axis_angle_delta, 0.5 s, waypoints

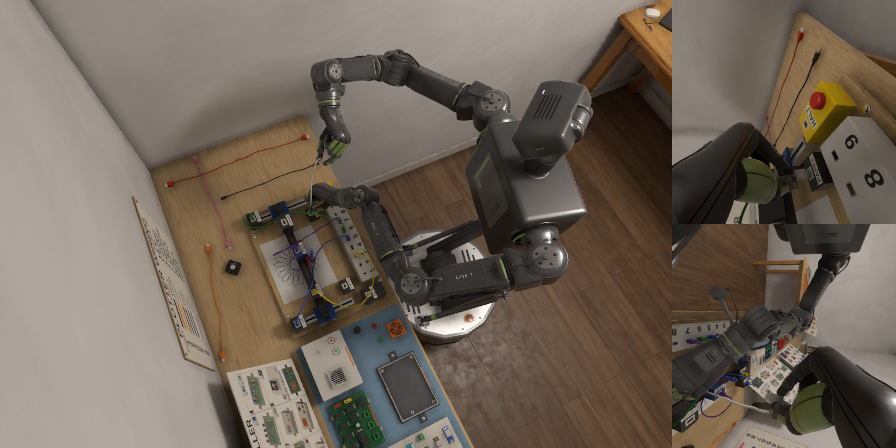R 519 -170 321, 57 52 -64, -68 73 0, 1, tips 17 35 125, 16 58 125, 7 44 65, -10 42 58, -22 41 52. L 561 -141 75, 60 21 -78, -41 91 -7, 0, tips 15 -39 125, 16 -54 126, 6 -44 67, -10 -41 60, -21 -40 54. Base. Camera 627 468 1424, -9 -37 -92, -99 17 3

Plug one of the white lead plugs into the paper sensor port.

right position: 0.0 0.0 0.0; gripper: 0.0; thumb: 0.0 0.7 -0.2; index: 0.1 -0.7 -0.2; middle: 0.0 0.1 0.0; ring: 0.0 0.0 -0.1; little: 0.0 0.1 0.0
left position: 0.0 0.0 0.3; rotation: 0.56 0.26 -0.79 1.9; thumb: 0.1 -1.1 -0.3; index: 0.2 1.2 -0.4; middle: 0.0 0.0 -0.2; ring: 0.0 -0.1 -0.2; little: 0.0 -0.1 -0.2
base: 0.0 0.0 0.0
